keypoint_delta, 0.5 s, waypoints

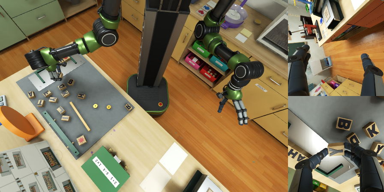R -457 798 480, -4 100 -3, 12 -2 -99, 35, tips 0 -26 145, 12 26 146, -12 26 147. L 494 618 193, 15 62 -77, -11 78 61, 126, tips 0 75 145, 12 -74 147, -12 -74 147. Base. Camera 869, 10 91 41, 99 -10 0

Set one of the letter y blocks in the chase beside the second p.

R397501542487499481531502532t500509498i500492498m500492498 L500500500500500501500500501i500500500m500500500 B500500500
